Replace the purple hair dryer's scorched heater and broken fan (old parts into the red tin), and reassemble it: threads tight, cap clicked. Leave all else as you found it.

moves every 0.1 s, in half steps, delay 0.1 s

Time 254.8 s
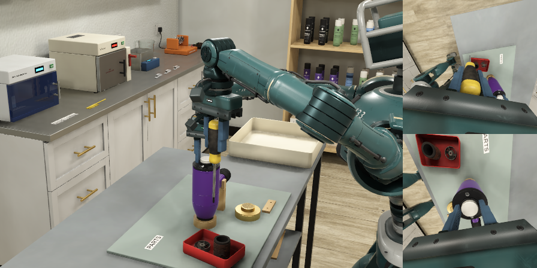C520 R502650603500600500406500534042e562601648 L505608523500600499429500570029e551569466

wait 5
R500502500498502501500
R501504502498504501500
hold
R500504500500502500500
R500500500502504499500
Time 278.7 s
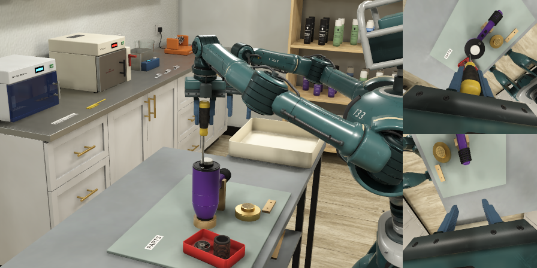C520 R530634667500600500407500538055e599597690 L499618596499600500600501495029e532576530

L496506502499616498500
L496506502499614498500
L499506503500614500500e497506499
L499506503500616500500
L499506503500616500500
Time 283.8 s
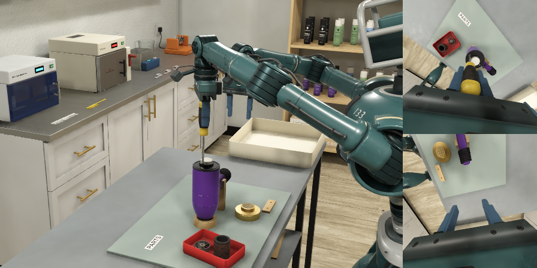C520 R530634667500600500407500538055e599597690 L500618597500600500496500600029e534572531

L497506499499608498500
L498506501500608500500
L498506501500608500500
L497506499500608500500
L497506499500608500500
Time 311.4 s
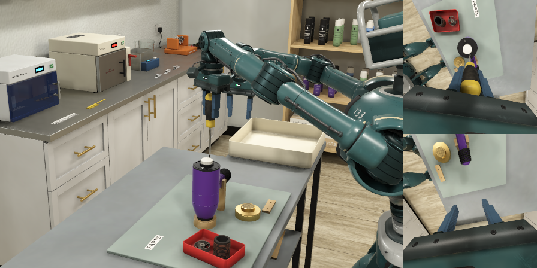C520 R530634667500600500407500538055e599597690 L504617610500600500435500576029e539574545

L500510500500500500500
L500512500500514500500
L500508500500554500500
L500506500500594500500
L500506500500610500500
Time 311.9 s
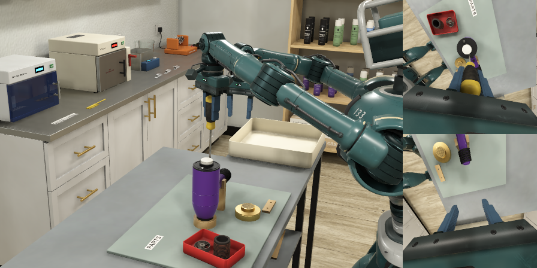C520 R530634667500600500407500538055e599597690 L505618610501600500454500589029e538575544

L500506500500614500500
L500506500500616500500
L500506500500616500500
L499506498500614500500
L499506498500614500500
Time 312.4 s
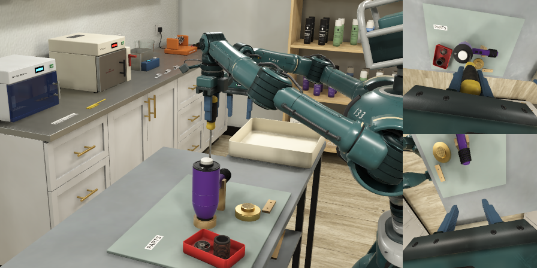C520 R530634667500600500407500538055e599597690 L505618610500600500556500583029e537577544

L500506500500616500500
L498506501497616499500
L498506501497616499500
L500506500500614500500
L499506498500614500500e497502495
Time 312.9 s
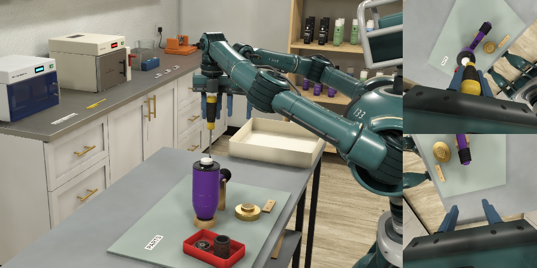C520 R530634667500600500407500538055e599597690 L505618610500600499600500491029e536579544

L497506499499616498500
L498506501497616499500
L498506501498616501500
L500506500500614500500
L497506499499614498500
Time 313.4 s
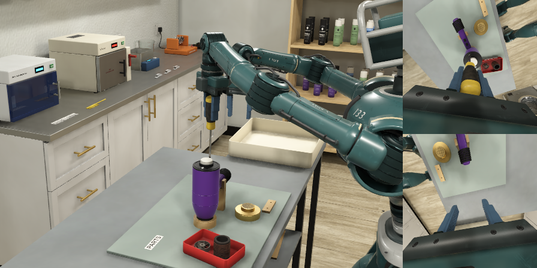C520 R530634667500600500407500538055e599597690 L505618610499600500540500408029e536580544

L497506499497616499500
L498506501498616501500
L500506500500614500500
L498506501500606500500
L498506501498568501500
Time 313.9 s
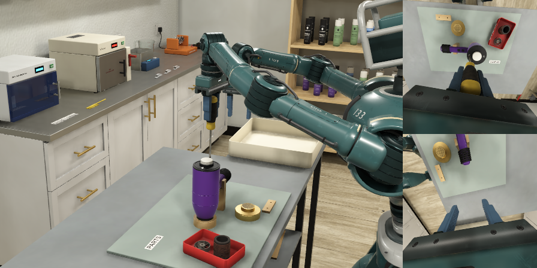C520 R530634667500600500407500538055e599597690 L504618610500600501440500420029e535582544

L500506500498526501500
hold
L497506499
hold
L498498501500494500500
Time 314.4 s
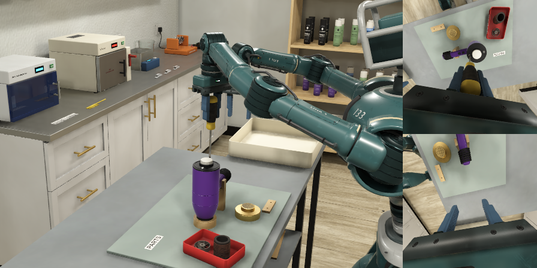C520 R530634667500600500407500538055e599597690 L505618610499600501425500434029e535582544

L500490500500482500500
L499488498500446500500
L502492499500408500500
L502498499500392500500
L500500500500388500500
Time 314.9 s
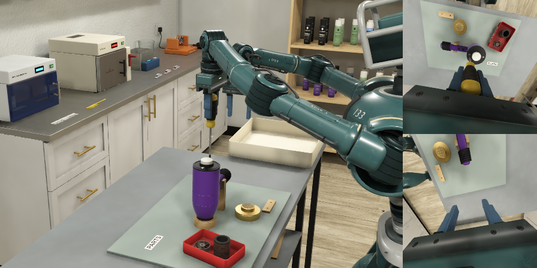C520 R530634667500600500407500538055e599597690 L505616610499600500466500406029e535581544

L500500500500386500500
L500500500500388500500
L502500499500388500500e504488498
L502500499500388500500
L500498500501388502500
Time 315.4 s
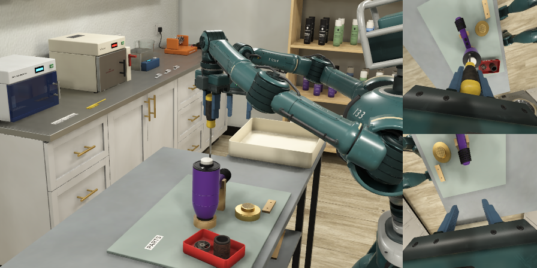C520 R530634667500600500407500538055e599597690 L505616610500600499566499425029e536579545

L501500502501386502500
L501500502502386499500
L500500500502388499500
L500498500500388500500
L500498500500388500500
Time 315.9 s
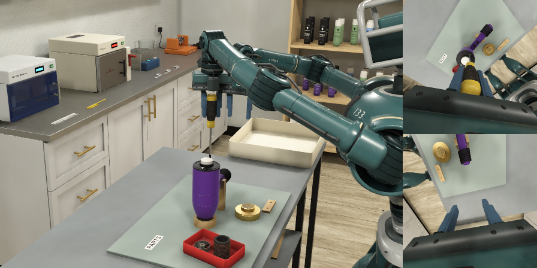C520 R530634667500600500407500538055e599597690 L505617610501600500598499521029e537578544

L501500502500388500500
L500500500500386500500
L500500500500386500500
L500500500500388500500
L500500500500388500500
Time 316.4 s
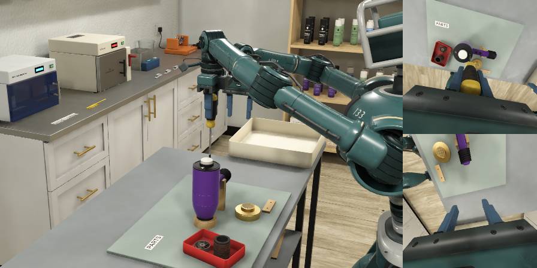C520 R530634667500600500407500538055e599597690 L505617610501600500528499596029e537576544

L500498500500388500500
L498498501500388500500
L498500501500394500500e508488502
L500504500500434500500
L502508499500478500500
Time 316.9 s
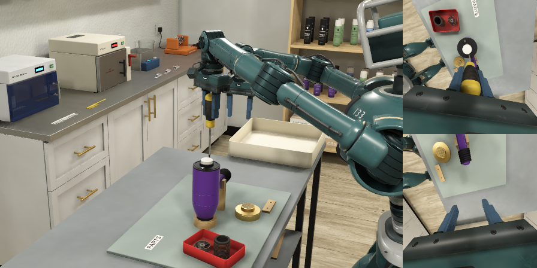C520 R530634667500600500407500538055e599597690 L504617610500600501435500576029e539574544

L500510500500500500500
L500512500500506500500
hold
hold
hold
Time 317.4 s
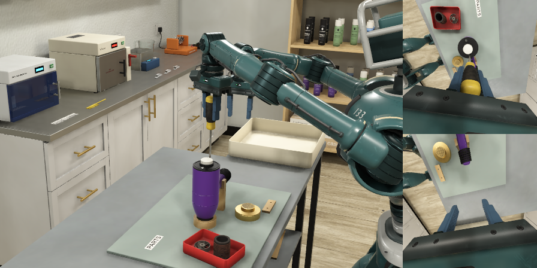C520 R530634667500600500407500538055e599597690 L505618610500600501434499575029e538574544

L498506501500546500500
L500506500500590500500
L500506500500606500500
L500506500498608501500
L500506500498608501500
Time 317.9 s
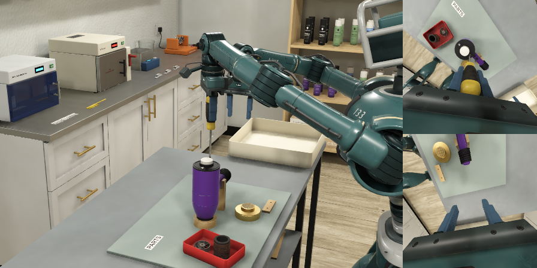C520 R530634667500600500407500538055e599597690 L505618610500600501490499600029e538575543

L500506500500608500500
L499506498499608498500
L498506501499608498500
L498506501500608500500
L500506500500608500500
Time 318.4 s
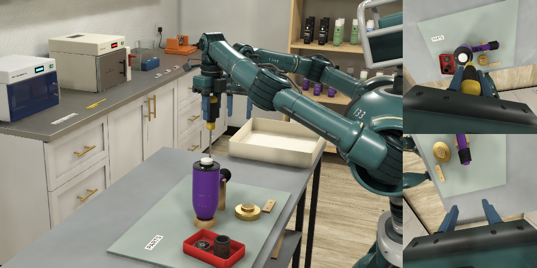C520 R530634667500600500407500538055e599597690 L505618610501600500579500562029e537578544

L500506500500608500500
L500506500500608500500
L499506498499608498500
L497508499499608498500
L498508501498608501500
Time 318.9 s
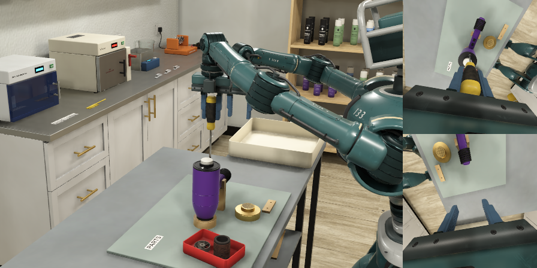C520 R530634667500600500407500538055e599597690 L505618610500600500594500467029e536579544

L500506500498608501500
L499506498499608498500
L497508499499608498500
L497508499499608498500
L498506501498608501500
